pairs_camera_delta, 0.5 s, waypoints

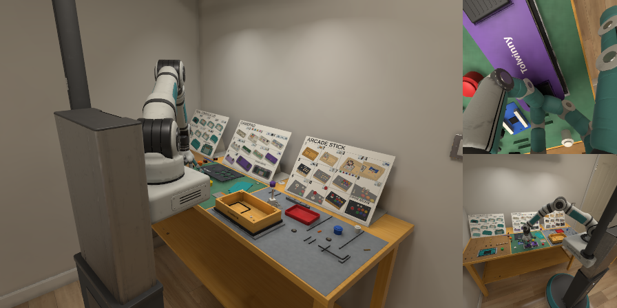R -245 119 1464, -1 95 32, -78 -21 59, 0, tips 0 -6 127, 98 -32 141, 7 5 128, -6 4 128, -98 -32 141. Base. Camera 1465, 1 -95 -31

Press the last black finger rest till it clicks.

position x=+0 y=+9 z=+1 rotation rx=-0.5 ry=+0.2 rz=-0.2 thumb thumb_x=+0 thumb_y=+2 thumb_z=+0 index index_x=+3 index_y=-1 index_z=-2 middle middle_x=-3 middle_y=-1 middle_z=+0 ring ring_x=+3 ring_y=+0 ring_z=+0 little little_x=-4 little_y=-1 little_z=-3 | base forward=+0 left=+0 turn_left=+0.0
